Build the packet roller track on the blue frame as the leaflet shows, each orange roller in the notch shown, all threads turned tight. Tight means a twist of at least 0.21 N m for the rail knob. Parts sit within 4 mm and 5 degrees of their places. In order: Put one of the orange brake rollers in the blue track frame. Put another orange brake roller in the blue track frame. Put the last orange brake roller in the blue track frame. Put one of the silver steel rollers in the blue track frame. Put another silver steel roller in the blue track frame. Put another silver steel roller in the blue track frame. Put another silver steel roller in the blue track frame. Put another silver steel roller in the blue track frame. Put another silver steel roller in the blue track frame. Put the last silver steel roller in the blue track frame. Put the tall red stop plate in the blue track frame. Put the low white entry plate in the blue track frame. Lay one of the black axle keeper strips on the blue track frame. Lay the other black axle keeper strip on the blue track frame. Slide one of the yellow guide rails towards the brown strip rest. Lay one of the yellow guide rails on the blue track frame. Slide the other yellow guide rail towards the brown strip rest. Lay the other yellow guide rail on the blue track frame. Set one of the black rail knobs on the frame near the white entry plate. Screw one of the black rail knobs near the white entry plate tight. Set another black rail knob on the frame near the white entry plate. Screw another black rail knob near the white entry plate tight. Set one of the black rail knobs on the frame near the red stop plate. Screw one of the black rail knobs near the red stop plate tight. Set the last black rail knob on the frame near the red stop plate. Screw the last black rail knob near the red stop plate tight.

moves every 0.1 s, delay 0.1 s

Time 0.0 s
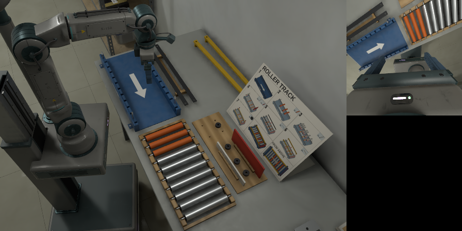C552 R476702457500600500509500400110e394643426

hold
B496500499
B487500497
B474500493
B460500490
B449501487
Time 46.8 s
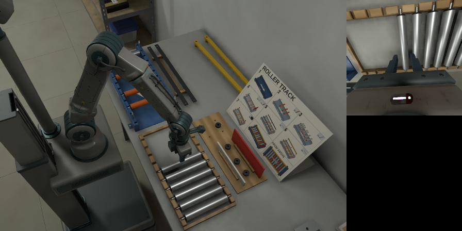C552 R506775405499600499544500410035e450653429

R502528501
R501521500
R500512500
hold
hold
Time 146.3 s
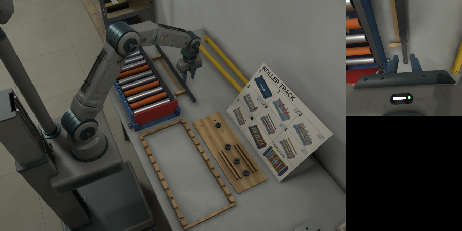C552 R517766510500600500590500544033e455666462

R482506535e494508519
R479507542
R477509547
R476509549
R477512546
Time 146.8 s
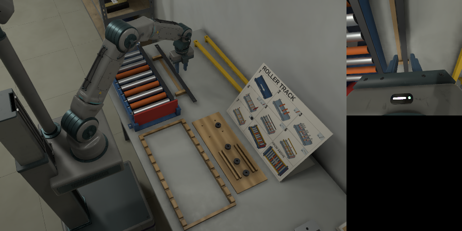C552 R506770532500600499590501544033e452673475

R481518538
R486524528
R492528517
R496527509
R498524503
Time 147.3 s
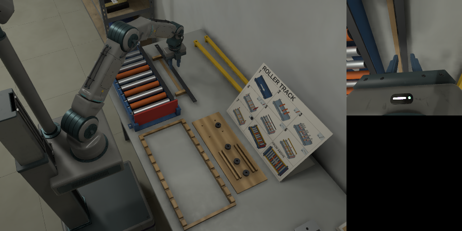C552 R500781545500600499590501544033e451680483

R499519501
R500511500
hold
hold
R500499500500500499476
R500500500
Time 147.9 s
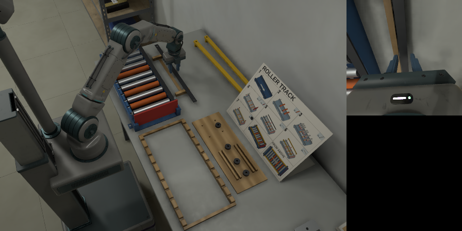C552 R500787546500600500590500544033e453684486

hold
hold
hold
hold
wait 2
R500491500
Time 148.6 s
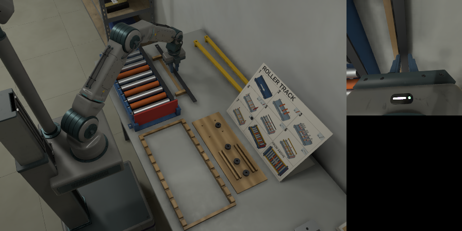C552 R500787546501600499590500544020e452684486

R500482500
R500468500
R499459499
R493454496
R486457493
